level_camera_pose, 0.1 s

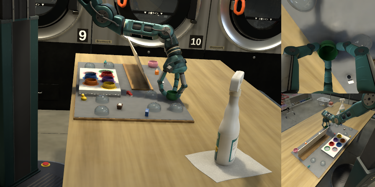R 172 515 1631, 0 100 0, -65 0 76, 47, tips 0 -32 152, 26 15 152, -28 16 152. Base. Camera 560, 2 31 95, 100 -8 0
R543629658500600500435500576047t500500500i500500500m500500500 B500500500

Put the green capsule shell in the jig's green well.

R541624657500600500433500575032t500508498i489494496m509494497
